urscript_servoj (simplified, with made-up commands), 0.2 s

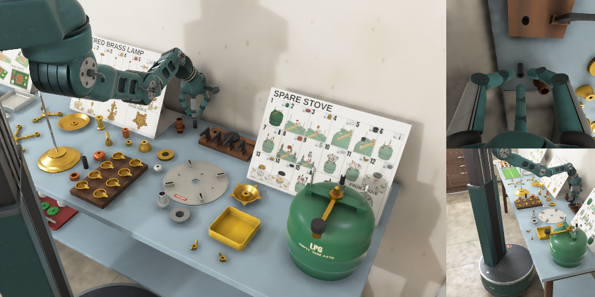R joints -54 50 40 -29 -62 -130, 470 453 66, 0 0 -100, -98 -20 0, 28, tips 0 -22 152, 19 11 153, -20 11 153. Torso joints 653. Base. Camera 113 -849 928, 27 75 -61, 94 -34 0
servoj([-0.9385, 0.8664, 0.7011, -0.5130, -1.0742, -2.2699])
rq_move(207)
set_thumb([0.000, -0.022, 0.152])
set_index([0.019, 0.011, 0.153])
set_middle([-0.020, 0.011, 0.153])
set_torso([0.653])
set_base([0.000, 0.000, 0.0000])

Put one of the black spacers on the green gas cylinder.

servoj([-0.9392, 0.8860, 0.6028, -0.5374, -1.0054, -2.2223])
rq_move(206)
set_base([0.000, 0.000, -0.0002])
